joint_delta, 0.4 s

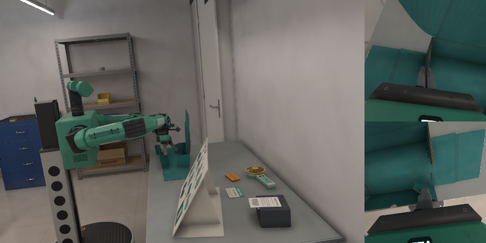R joints 106 41 -104 109 100 -83 73, 545 -169 98, 0 1 -100, -13 -99 -1, 0. L joints 81 30 -87 107 49 -79 73, 648 60 41, 57 -7 -82, -12 -99 0, 2. Torso joints 487. Base. Camera 347 -1884 647, 18 96 -21, 98 -20 -9

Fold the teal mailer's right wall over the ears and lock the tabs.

R521582484469506477383500 L496498500490510505494498 T499 B500500500
